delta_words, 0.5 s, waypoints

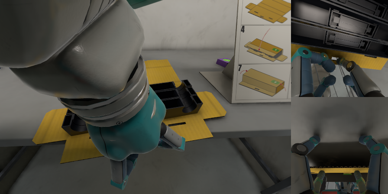R -69 153 373, 4 89 -46, 75 -33 -57, 104, tips 0 -59 123, 59 0 123, 0 59 123, -59 0 123. L -6 177 113, 16 95 27, 31 -31 90, 7, tips 0 0 123, 19 0 91, 0 -20 91, -19 0 91. Base. Head -21 36. Camera 186, 0 59 80, 100 0 0

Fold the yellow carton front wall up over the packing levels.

R left 2 near 32t500500500i500500500m500500500r500500500 L left 1 down 3 near 3 tipnear 1 cw 1 close 1t500499500i500500500m500500500r500500500 B499500500 E502500
